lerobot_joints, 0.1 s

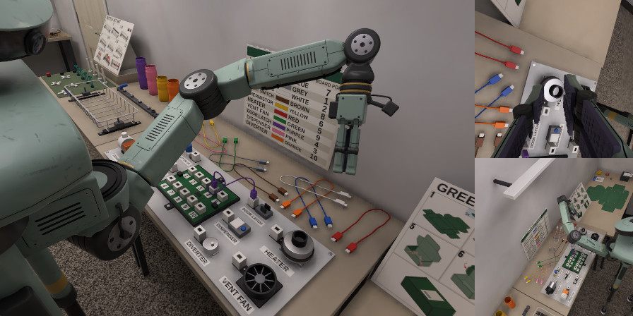R joints -21 115 79 69 40 104 10, 678 -244 1102, -36 -31 -88, -86 -24 44, 23. Torso joints 618. Base. Camera 166 -440 1450, 56 60 -57, 74 -67 3
{"j1.pos": -21.3, "j2.pos": 114.9, "j3.pos": 79.2, "j4.pos": 69.2, "j5.pos": 40.1, "j6.pos": 103.6, "j7.pos": 9.8, "grip.pos": 19, "t1.pos": 617.9, "forward.pos": 0.0, "left.pos": 0.0, "turn_left.pos": 0.0}

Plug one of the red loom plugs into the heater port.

{"j1.pos": -12.8, "j2.pos": 112.9, "j3.pos": 86.9, "j4.pos": 61.6, "j5.pos": 43.4, "j6.pos": 108.4, "j7.pos": 7.8, "grip.pos": 19, "t1.pos": 617.8, "forward.pos": 0.0, "left.pos": 0.1, "turn_left.pos": 0.0}
